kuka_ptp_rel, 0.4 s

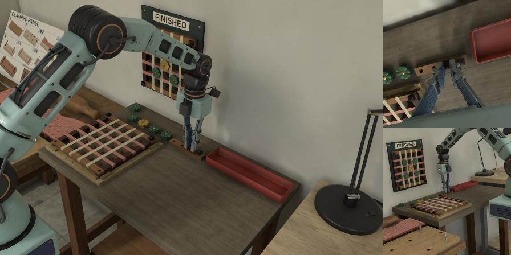R joints 10 45 5 77 -4 58 -3, 619 -69 40, 0 0 -100, -2 -100 0, 14. Torso joints 321. Base. Camera -151 -636 725, 67 50 -55, 62 -78 5

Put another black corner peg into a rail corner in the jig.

PTP_REL {A1 -0.14, A2 -1.66, A3 0.07, A4 -0.21, A5 0.14, A6 1.85, A7 0.10}
GRIP(8.2)
